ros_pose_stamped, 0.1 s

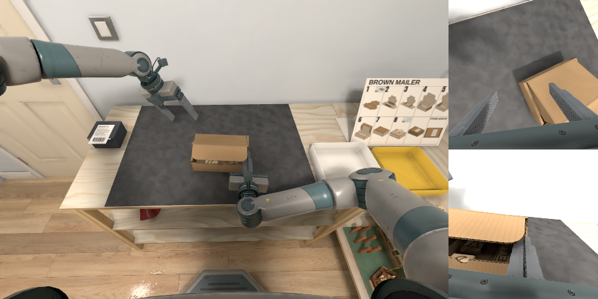R 590 -100 94, 97 -8 -22, -8 -100 -2, 2. L 728 156 178, 11 -38 -92, -33 -89 32, 110. Base. Head -1 52. Camera 132 0 717, 62 -1 -79, -2 -100 0
right_pose: {position: {x: 0.5900, y: -0.0998, z: 0.0940}, orientation: {x: 0.781, y: -0.040, z: 0.623, w: 0.017}}
right_gripper: {position: 0.0018}
left_pose: {position: {x: 0.7284, y: 0.1557, z: 0.1779}, orientation: {x: 0.967, y: -0.154, z: 0.087, w: 0.182}}
left_gripper: {position: 0.1096}
base: {forward: 0.0000, left: 0.0000, turn_left: 0.000}
head: {pan: -0.020, tilt: 0.902}

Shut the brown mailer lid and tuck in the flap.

right_pose: {position: {x: 0.5898, y: -0.1003, z: 0.0945}, orientation: {x: 0.779, y: -0.041, z: 0.625, w: 0.015}}
right_gripper: {position: 0.0001}
left_pose: {position: {x: 0.7274, y: 0.0864, z: 0.1697}, orientation: {x: 0.959, y: -0.183, z: 0.071, w: 0.205}}
base: {forward: 0.0000, left: -0.0001, turn_left: 0.000}
